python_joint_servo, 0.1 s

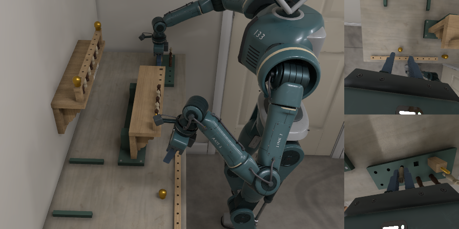R joints 61 61 -83 73 82 -69 12, 474 -449 63, 0 0 -100, 1 -100 0, 14. L joints 10 35 9 129 44 -115 9, 397 329 223, 35 -5 -94, -17 -99 -1, 36. Torso joints 484. Base. Camera 376 1170 1094, 1 -77 -64, -100 -3 2
right.servo_j([1.068, 1.070, -1.442, 1.281, 1.426, -1.200, 0.215])
right.gripper.move(0.014)
left.servo_j([0.178, 0.611, 0.151, 2.251, 0.764, -2.007, 0.165])
left.gripper.move(0.036)
torso.move(0.484)
base.move(0.000, 0.000, 0.000)

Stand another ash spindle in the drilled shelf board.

right.servo_j([1.125, 1.116, -1.412, 1.384, 1.424, -1.295, 0.265])
right.gripper.move(0.000)
